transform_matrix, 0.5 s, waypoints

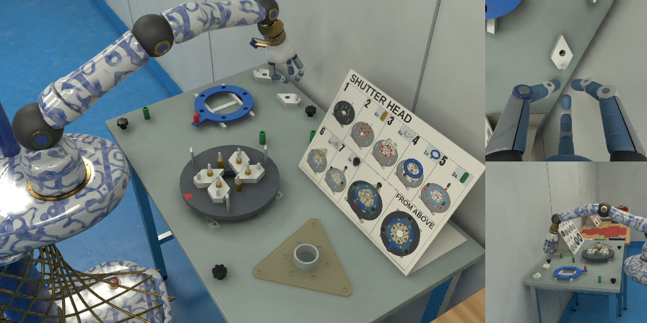R 751 175 121, 34 8 -94, 92 15 35, 22, tips 0 -19 147, 16 9 146, -16 10 147. Base. Camera 278 -1025 994, 18 70 -69, 96 -29 -4
matrix: -0.166 0.925 0.343 0.751 0.986 0.147 0.080 0.175 0.024 0.352 -0.936 0.121; gripper: 0.022; thumb: 0.000 -0.019 0.147; index: 0.016 0.009 0.146; middle: -0.016 0.010 0.147
base: 0.000 0.000 0.000

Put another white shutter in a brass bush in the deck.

matrix: -0.176 0.917 0.357 0.767 0.984 0.157 0.082 0.185 0.019 0.366 -0.931 0.084; thumb: 0.000 -0.018 0.146; index: 0.017 0.009 0.146; middle: -0.016 0.009 0.146
